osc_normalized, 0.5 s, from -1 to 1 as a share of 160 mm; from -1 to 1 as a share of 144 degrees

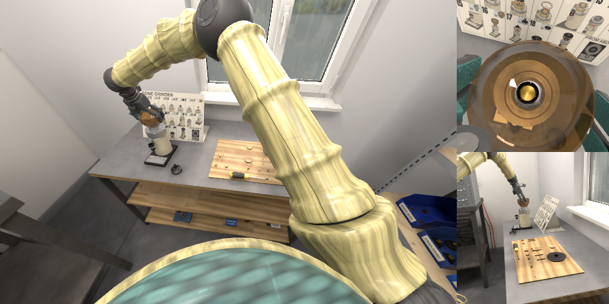R 885 184 245, 35 -16 -92, -43 -90 0, 112. Camera 129 -21 665, 69 -18 -70, -26 -97 0

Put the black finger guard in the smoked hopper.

[0.001, 0.001, 0.128, 0.000, 0.000, 0.000, -1.00]
